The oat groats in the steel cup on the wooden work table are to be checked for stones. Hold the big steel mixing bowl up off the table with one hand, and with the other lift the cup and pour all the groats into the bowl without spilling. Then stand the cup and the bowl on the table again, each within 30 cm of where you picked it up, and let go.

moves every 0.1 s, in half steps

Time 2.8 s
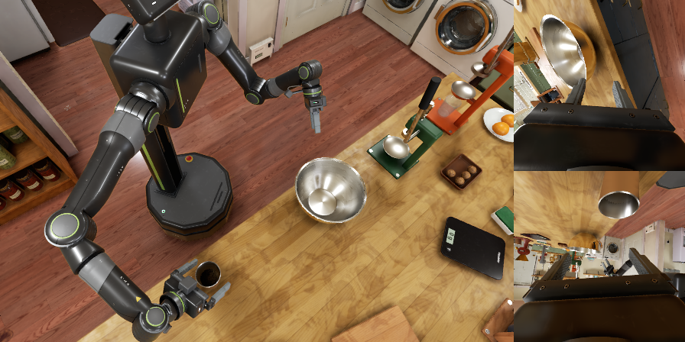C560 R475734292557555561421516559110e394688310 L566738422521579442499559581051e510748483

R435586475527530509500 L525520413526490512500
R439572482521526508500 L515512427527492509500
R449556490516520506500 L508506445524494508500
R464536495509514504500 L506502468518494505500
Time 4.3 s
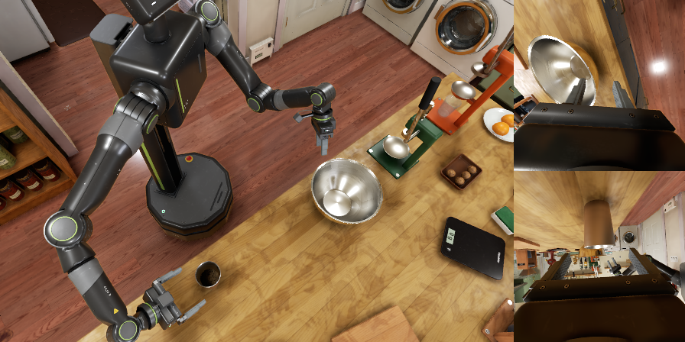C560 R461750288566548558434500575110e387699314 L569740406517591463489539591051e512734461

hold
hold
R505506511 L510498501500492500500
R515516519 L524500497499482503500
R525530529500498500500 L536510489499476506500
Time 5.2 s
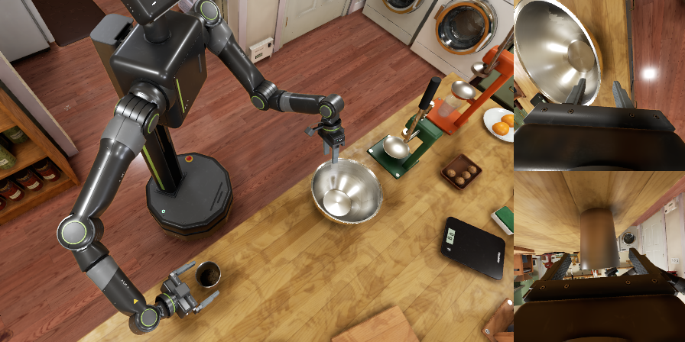C560 R471762296566548558434500575110e389711317 L580748401519592466469539587051e516729460

R522526527 L506540487
R515518519 L502528492499500498500
R509510511 L502516496
hold
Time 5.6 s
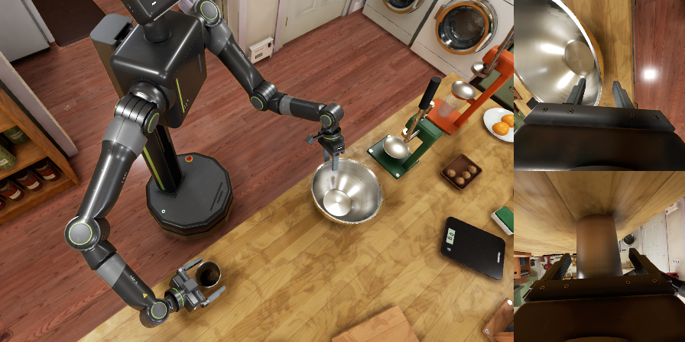C560 R475767300566548558434500575110e390716318 L581755398520592466469539587051e515729459

hold
R498498504
R498498504500500500460 L497498502500500500460
R498498504500500500460 L497498502500500500460
R499496503500500500460 L499498503500500500460
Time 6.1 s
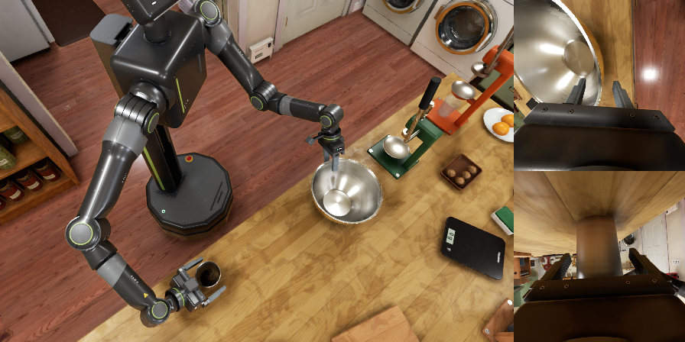C560 R475768300566548558434500575110e391716318 L581755398520592466469539587051e515729459

L499498503
R498496504500500500460 L498498504500500500460
R498498504500500500460 L498498504500500500465
R498498504500500500490
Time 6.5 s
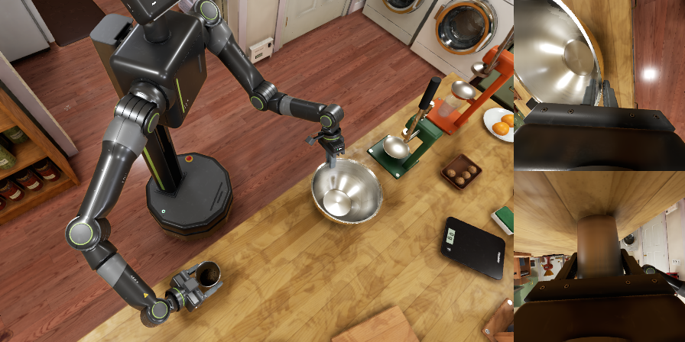C560 R475767300566548558434500575075e391716318 L581755398520592466469539587008e515729459

R498498501500500500490
R498498501500500500490
hold
R498492504 L499492503
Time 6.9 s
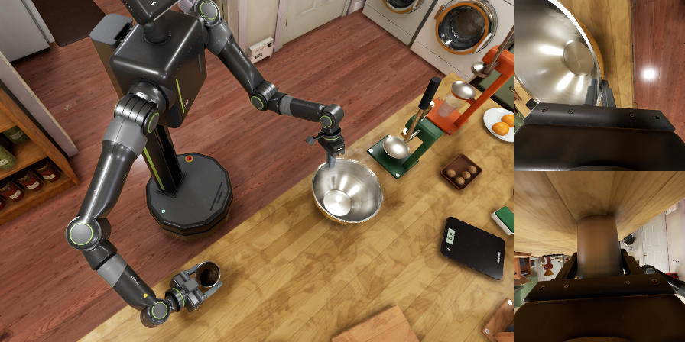C560 R475767300566548559434500575074e391716318 L581755398519592466469538587008e515729459

R499482506 L498482501
R498464504 L498462501
R497446502 L497444502
R496444505 L498440504493500497500
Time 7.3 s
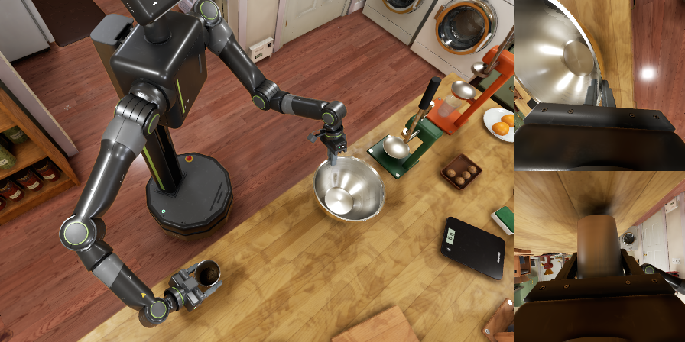C560 R475761300565548559434499575074e389710317 L581749398519593468468537587008e517726459

R498456504 L498454504
R498472504 L498472501
L498486501
hold
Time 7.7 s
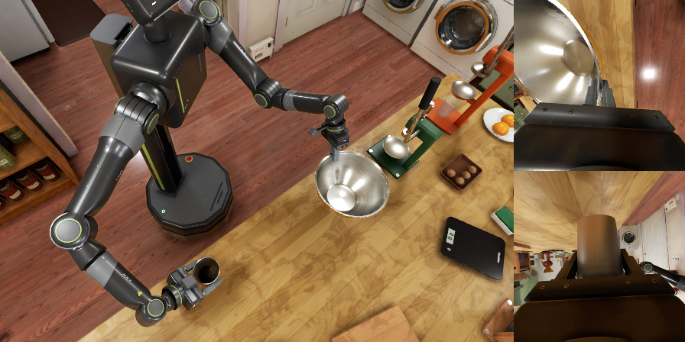C560 R475755300565548559433500575074e387704315 L581743398520592466469538587008e519724458

hold
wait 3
R497496502 L499496503496500498500
hold
hold
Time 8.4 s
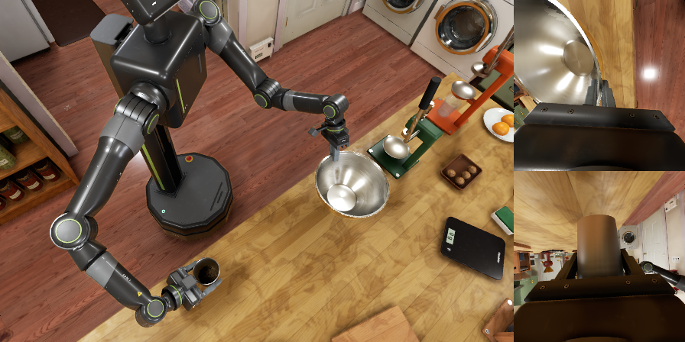C560 R475755300566548559434500575074e387704315 L581743398520592466469539587008e518724458

hold
R506484498499502498500 L492494498497504499500
R521470492499506498500 L485492491499508498500
R541450483496512498500 L474488481500516496500
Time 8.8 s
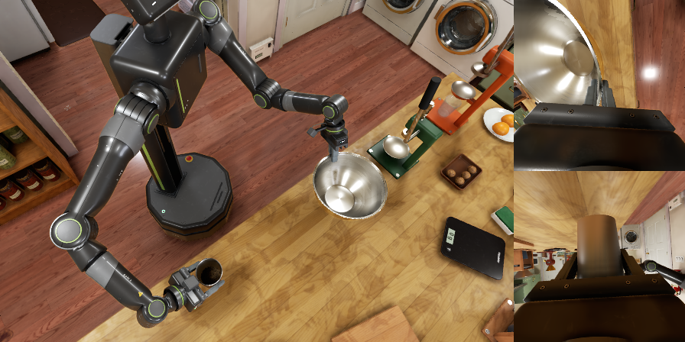C560 R478751298568548556436500577074e388703315 L579743396519592466473538588008e518724458

R558432475495518496500 L467486474500522496500
R569422475493520493500 L464486469498526497500
R576420478489520490500 L464486469499526498500
R580420485485520488500 L462486467497526499500
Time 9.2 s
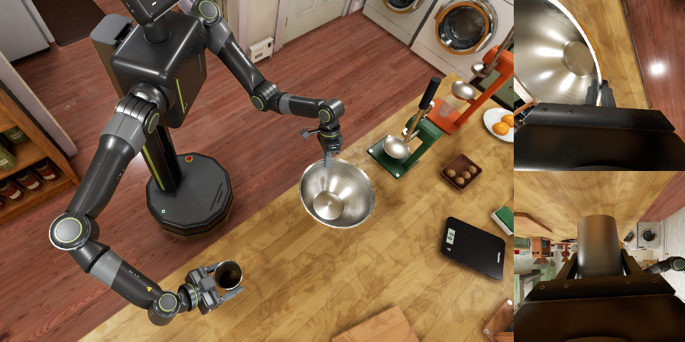C560 R495735292577547542448509585074e392695312 L572740389513593465491537593008e516722453

R583424490481520486500 L464484466496526498500
R587430499479518485500 L463486464497526499500
R589434510473518484500 L465486463496528500500
R589442522468516483500 L464486461496528500500
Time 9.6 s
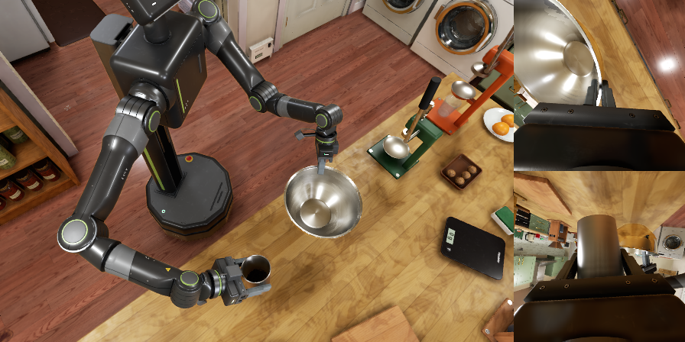C560 R515721292587544523462530588074e398695310 L564738380505593462511537592008e514719449

R588450534463516483500 L463486460497526499500
R583460542461514487500 L465486460497524499500
R578470548462512489500 L468488464496524500500
R573478556460510490500 L469488465496522500500
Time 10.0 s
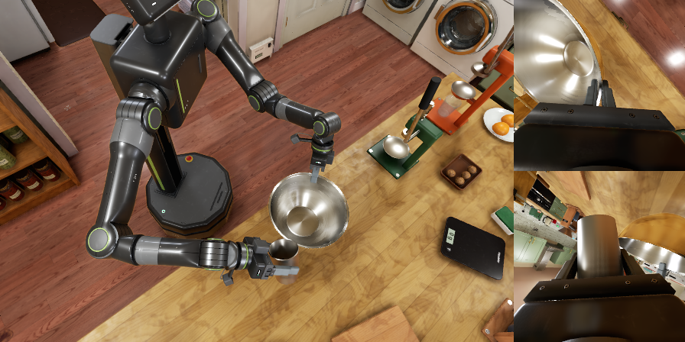C560 R531714299592540505473554580074e410707310 L558737372499593462527537589008e513713444

R570486562457510492500 L469488465496522500500
R566490563454510494500 L471488469496520500500
R557494561452508495500 L477490479496514500500
R542496551450502496500 L485492488497508499500
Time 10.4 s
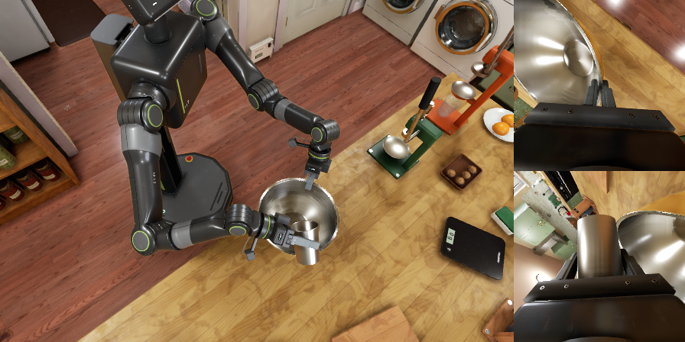C560 R547713313593532484481581555074e430728319 L553735364493592463540537584008e512707441

R524496534452494499500
R510496520455490500500
R502498515460488500500
R501500513462488500500 L495494503497500502500
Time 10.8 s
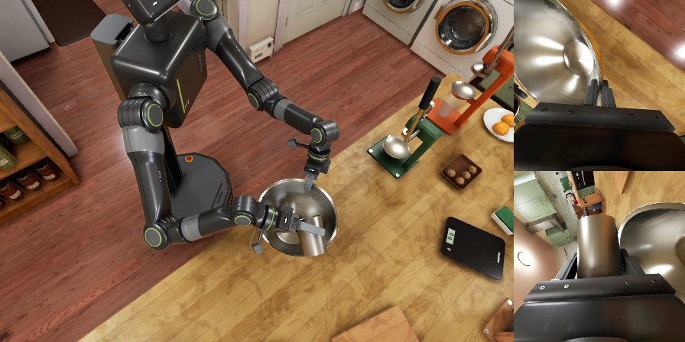C560 R550713317595527482478594525074e436736326 L552735364493593463541537584008e512706440

R500498512464488499500
R501496513467490500500 L499496506
R500496514469492500500
R499496513471492499500
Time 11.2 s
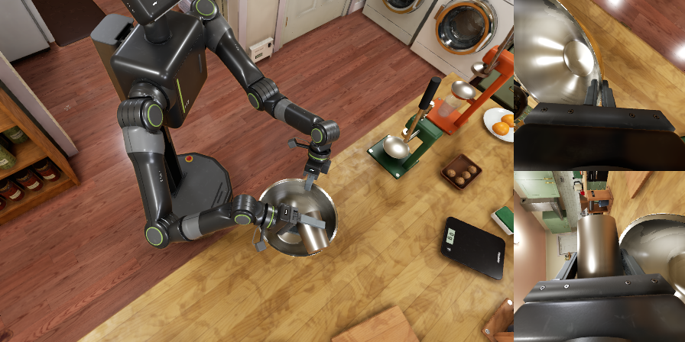C560 R551713320596522483477597499074e436738328 L552735364492593463540537584008e512705440

R498498511474494500500
R498498511474494500500
R499498513474494500500
R500498514474494500500
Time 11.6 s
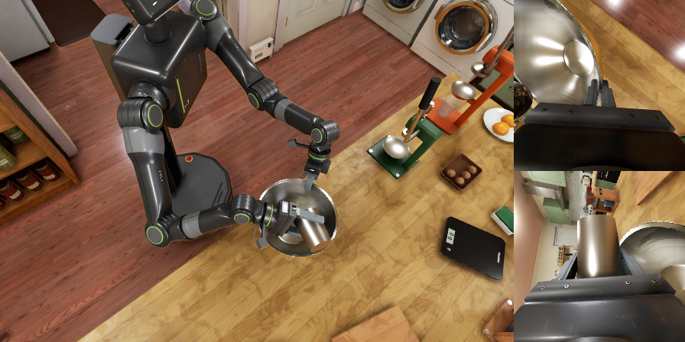C560 R551713321597519483477595479074e435740329 L552735364493593463540537584008e512705440

R498496515476494499500
R497496514476494499500
R497496514474496500500
R497496514474496500500
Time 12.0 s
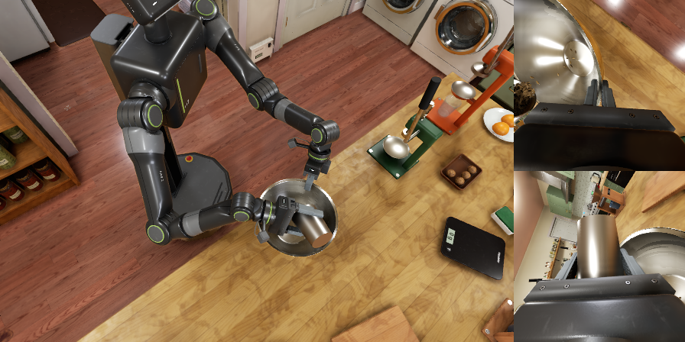C560 R551713324597516483479589460074e435742331 L552735364493593463540537584008e512705440

R497498514476496499500
R497498514476496499500
R497498514474496500500
R497496514474496500500
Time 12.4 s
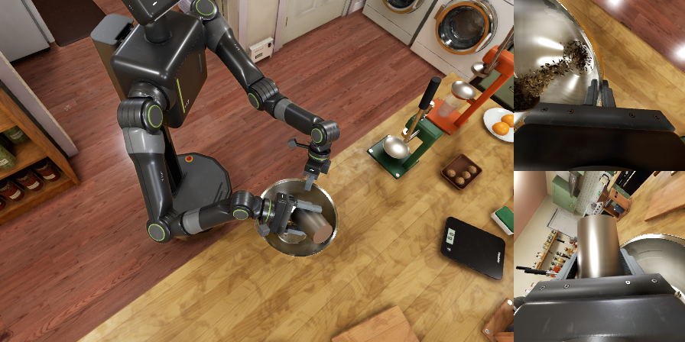C560 R551713326598513484480580443074e435745333 L552735364493593463540537584008e512705440

R497496514476496499500
R495496515476496499500
R495498515477496501500
R497498514479496501500
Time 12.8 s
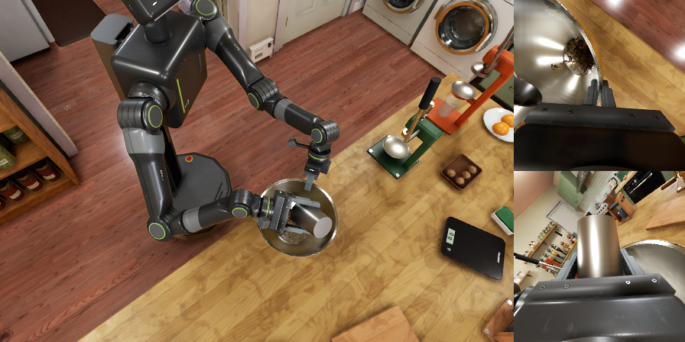C560 R550713329598510485482568429074e434747335 L552735364493593463541537584008e512705440

R498498508486498500500
R497498507492500498500
hold
R498496504
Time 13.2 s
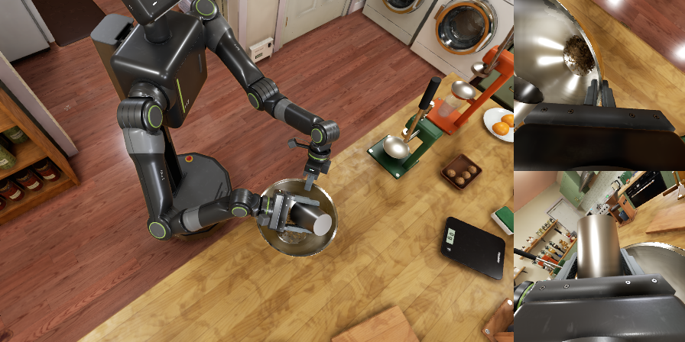C560 R550713329598508485483564425074e434748336 L552735364493593463541537584008e512705440

hold
hold
hold
hold
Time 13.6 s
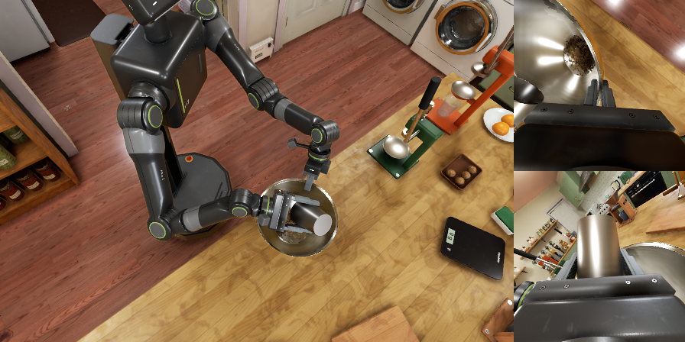C560 R550713329598509485483564425074e434748336 L552735364493593463540537584008e512705440

L495494503
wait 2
L496494505
R498496504498500501500
R498496504500500500500
R497496499507500500500
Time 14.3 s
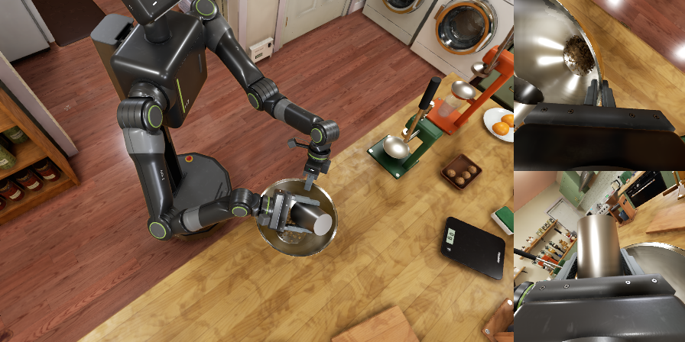C560 R550713329598509485483565426074e434747336 L552735364493593463541537584008e512705440

R498498494519502500500
R500496488533506500500
R501496483548508501500
R499496479557510500500 L502496511497498502500
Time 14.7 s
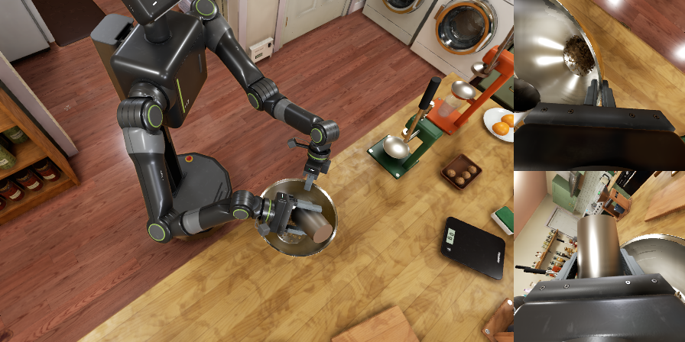C560 R551713325598514484479583449074e435745333 L552735364493593463540537584008e512705440

R498496478559510500500 L506496517497494502500
R493496474559508500500 L514500529497486502500
R481496467560508502500 L522502538496480500500
R466494458563504503500 L526502545496478500500
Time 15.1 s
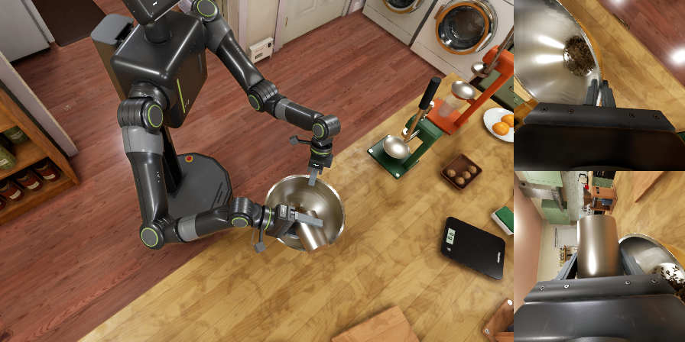C560 R549713318596522486477597493074e432737326 L557736370497592462530537588008e513710443

R455496451562500504500 L526502545497476502500
R445500447561496506500 L528504544498476501500
R441502448562496508500 L528504544498476501500
R436506451561496511500 L527504542496476500500
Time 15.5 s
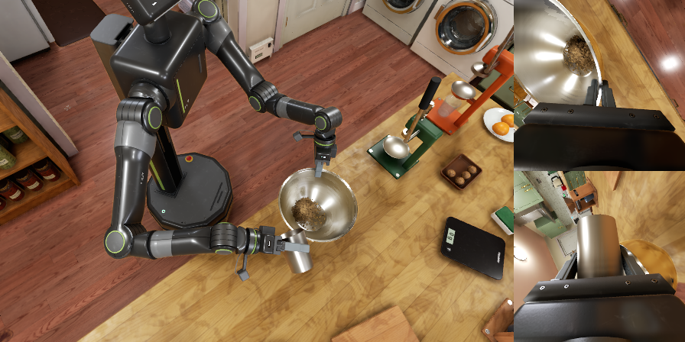C560 R537714306595531501471588538074e416719314 L563738379504593463513537592008e514717447

R432512456560496512500 L528502541496476500500
R428518461559498515500 L528504541497476502500
R423524464559496519500 L527504539497476499500
R415534471559494522500 L528504537497476499500
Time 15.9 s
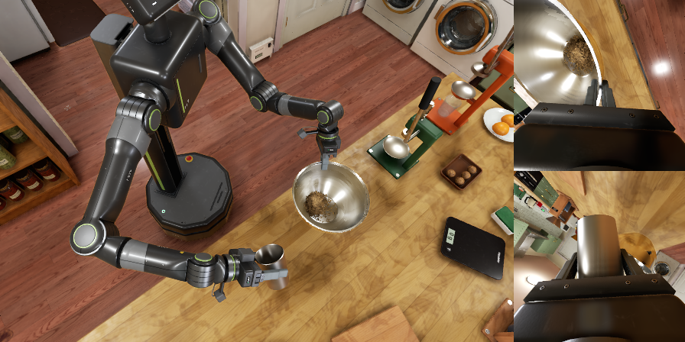C560 R521719296590539519460559570074e402702310 L570740387511593464495537593008e515721451

R408542478555494524500 L529502534497476499500
R403552488549494526500 L529504534496478500500
R399560498544490524500 L529504534496478498500
R399566509537488524500 L528506532496478498500
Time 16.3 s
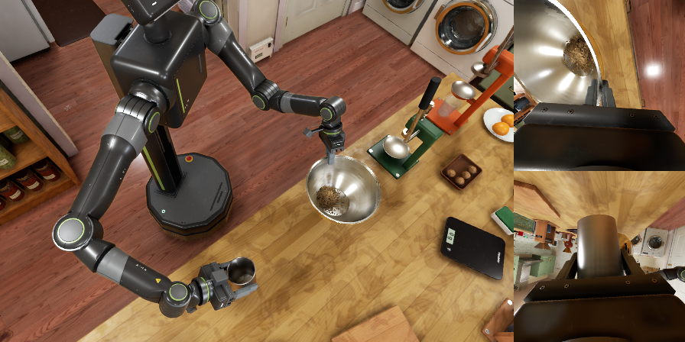C560 R500732292581545538448522583074e395695311 L577742394518593467478537590008e517723455

R401572520530486521500 L523508526497480499500
R406578527522484519500 L516518521497486499500
R412580532514484515500 L509528514496492498500
R426580533511484510500 L502534506
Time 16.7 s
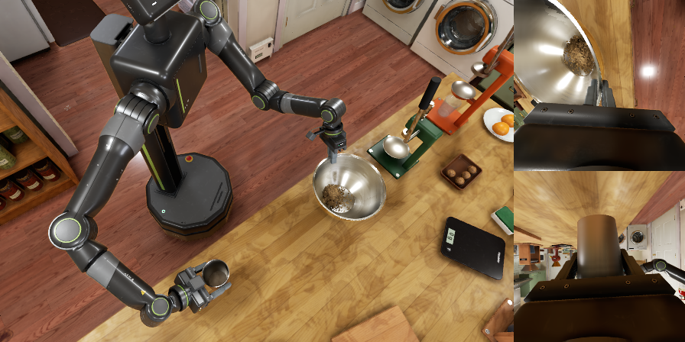C560 R481749297570548553438503578074e389699313 L580748398521593469469537588008e517726457

R443578529507486507500 L499530503
R466570521 L497524502
R484558512501496502500 L498516501
R494542506 L499512503
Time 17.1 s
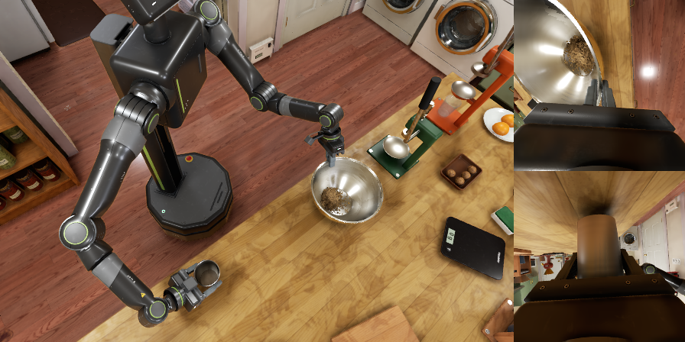C560 R475764300566548559434500575074e389712317 L580753397521593468470537588008e515728458

R498528504 L498510504
R498516504 L498506504496498498500
R498508504 L497500502
L497500502
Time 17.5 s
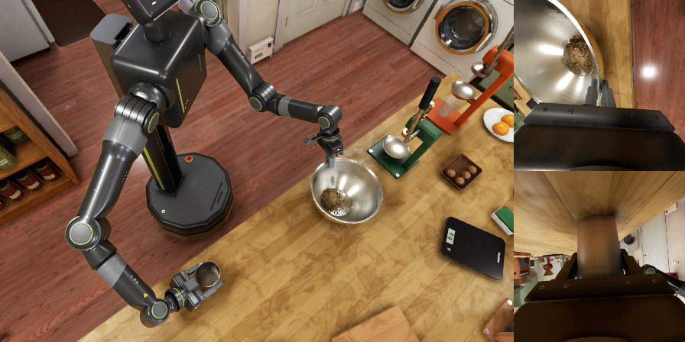C560 R475767300565548559433500575074e391716318 L580755398521592468469538587008e514729458

R498504501 L498498501
hold
hold
R498504501500500500536 L498500501503500501540
